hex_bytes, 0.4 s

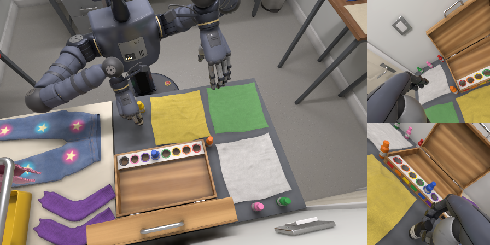R -203 758 379, 0 100 0, 36 0 -93, 13, tips 15 33 124, 23 61 126, 7 62 125, -10 41 57, -21 40 51. L 72 529 422, 0 100 0, -37 0 93, 96, tips 15 12 123, 21 -106 124, 4 -106 125, -13 -107 122, -28 -104 102. Base. Camera 863, -1 91 42, 100 1 0

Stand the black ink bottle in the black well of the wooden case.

6C698F718800800800FF38008008008008008008008008007F78197EC7FB80C7F1800800800800800800000800800800800800800800800800800800800800800800800800800
